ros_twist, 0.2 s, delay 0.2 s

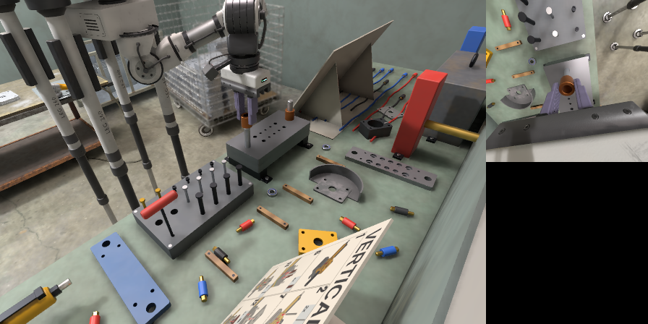R 669 -104 1014, 0 0 -100, -97 25 0, 27. Base. Camera 964 -620 1343, -41 67 -62, 87 48 -5

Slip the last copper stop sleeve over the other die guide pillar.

twist: {linear: {x: -0.001, y: -0.001, z: -0.078}, angular: {x: 0.00, y: 0.00, z: 0.00}}
gripper: {position: 0.021}
cmd_vel: {linear: {x: 0.000, y: 0.000}, angular: {z: 0.00}}
